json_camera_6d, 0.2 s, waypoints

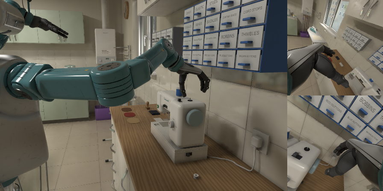R 202 -18 794, 21 89 41, 96 -28 10, 65, tips 15 7 125, 21 87 126, 4 86 125. L -419 -321 997, 88 47 4, -2 13 -99, 96, tips 15 12 123, 21 -106 124, 4 -106 125. Camera 503, 0 -98 -21
{"right": {"position": [0.202, -0.018, 0.794], "rotation": [-0.204, -0.373, 0.905, 0.955, -0.277, 0.101], "gripper": 0.065, "thumb": [0.015, 0.007, 0.125], "index": [0.021, 0.087, 0.126], "middle": [0.004, 0.086, 0.125]}, "left": {"position": [-0.419, -0.321, 0.997], "rotation": [0.470, -0.874, -0.125, -0.021, 0.131, -0.991], "gripper": 0.096, "thumb": [0.015, 0.012, 0.123], "index": [0.021, -0.106, 0.124], "middle": [0.004, -0.106, 0.125]}}

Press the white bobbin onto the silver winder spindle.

{"right": {"position": [0.205, 0.019, 0.757], "rotation": [-0.098, -0.418, 0.903, 0.976, -0.216, 0.007], "gripper": 0.065, "thumb": [0.015, 0.007, 0.125], "index": [0.021, 0.087, 0.126], "middle": [0.004, 0.087, 0.125]}, "left": {"position": [-0.419, -0.321, 0.998], "rotation": [0.471, -0.873, -0.125, -0.020, 0.131, -0.991], "gripper": 0.096, "thumb": [0.015, 0.012, 0.123], "index": [0.021, -0.106, 0.124], "middle": [0.004, -0.106, 0.125]}}
